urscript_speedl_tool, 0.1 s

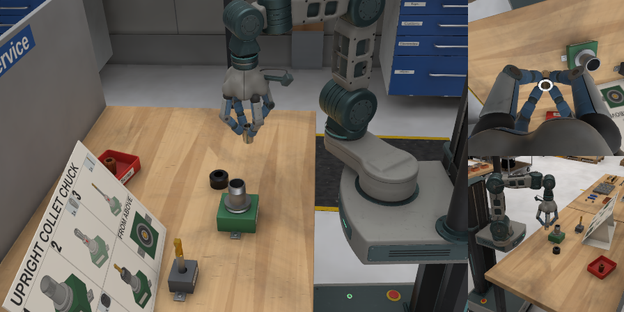R -2 646 1030, 0 100 0, -90 0 -43, 25, tips 0 -23 156, 22 0 157, 0 21 157, -22 0 157. Base. Camera 834, -3 58 81, 100 5 0

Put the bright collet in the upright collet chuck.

speedl(in_tool([0.177, 0.150, 0.003, 0.00, 0.00, 0.00]), a=5)
rq_move(238)
set_thumb([0.000, 0.000, 0.000])
set_index([0.000, 0.000, 0.000])
set_middle([0.000, 0.000, 0.000])
set_ring([0.000, 0.000, 0.000])
set_base([0.000, 0.000, 0.00])
